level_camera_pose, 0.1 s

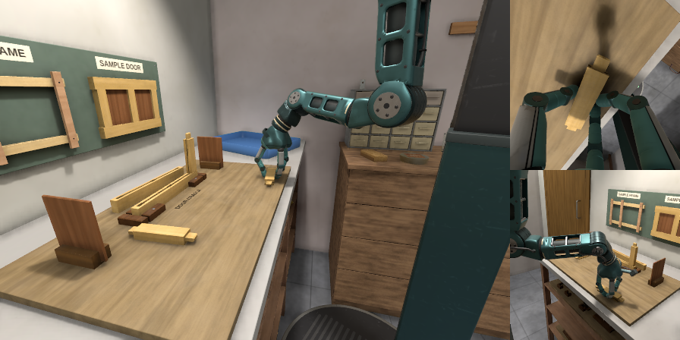R 68 266 740, 0 100 0, 97 0 -26, 21, tips 0 -36 153, 9 5 145, -8 5 153. Base. Camera 1118, 0 32 95, 100 1 0
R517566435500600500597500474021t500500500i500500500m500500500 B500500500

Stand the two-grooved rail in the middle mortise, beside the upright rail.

R517566435500600500597500474006t500517494i499500500m518490488
